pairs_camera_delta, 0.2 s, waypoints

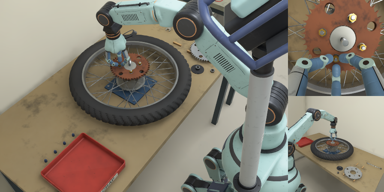R -108 -149 1365, 10 63 77, -2 77 -64, 15, tips 0 -15 146, 14 7 146, -13 8 146. Base. Camera 1083, -1 -66 -75

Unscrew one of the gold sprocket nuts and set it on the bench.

position x=+0 y=+0 z=+0 rotation rx=+2.8 ry=+18.2 rz=+21.8 grip=+3 thumb thumb_x=+0 thumb_y=-1 thumb_z=+0 index index_x=+1 index_y=+1 index_z=+0 middle middle_x=-1 middle_y=+0 middle_z=+0 | base forward=+0 left=+0 turn_left=+0.0
